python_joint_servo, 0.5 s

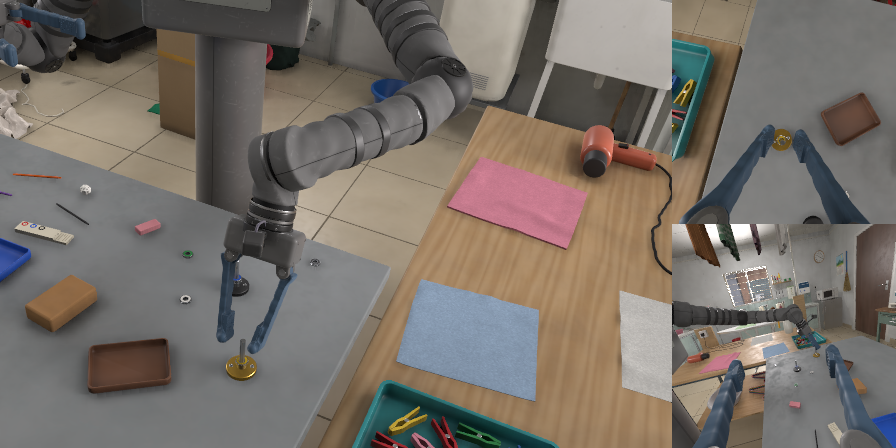R joints -16 26 39 137 -93 93 -72, 342 -238 1086, 42 91 -7, 91 -42 -3, 124. L joints 68 30 -77 79 -144 79 11, 701 146 853, 41 -12 -91, -28 -96 0, 30. Camera 1353 231 1539, -81 3 -59, -6 99 12
right.servo_j([-0.273, 0.453, 0.673, 2.384, -1.616, 1.632, -1.259])
right.gripper.move(0.124)
left.servo_j([1.194, 0.524, -1.344, 1.374, -2.520, 1.376, 0.194])
left.gripper.move(0.030)

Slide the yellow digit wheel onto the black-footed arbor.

left.servo_j([1.123, 0.501, -1.346, 1.317, -2.544, 1.289, 0.213])
